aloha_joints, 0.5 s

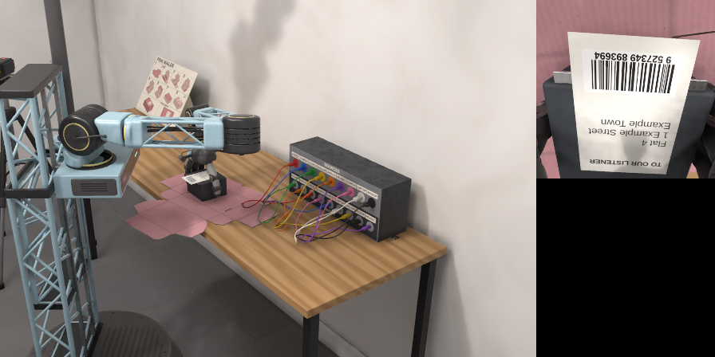R joints 16 86 78 133 -98 79 -7, 394 328 44, 4 2 -100, -57 82 -1, 140, tips 0 -82 176, 30 81 178, 0 82 179, -30 80 178. Torso joints 551. Base. Camera 611 -1929 1112, 1 91 -42, 100 -1 0
[0.286, 1.510, 1.364, 2.328, -1.719, 1.378, -0.128, 0.92, 0.000, -0.082, 0.176, 0.030, 0.081, 0.178, 0.000, 0.082, 0.179, -0.030, 0.080, 0.178, 0.551, 0.000, 0.000, 0.000]

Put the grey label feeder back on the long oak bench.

[0.285, 1.511, 1.360, 2.327, -1.725, 1.375, -0.128, 0.84, 0.000, -0.077, 0.176, 0.030, 0.071, 0.178, 0.000, 0.074, 0.178, -0.030, 0.069, 0.178, 0.551, 0.000, 0.000, 0.000]
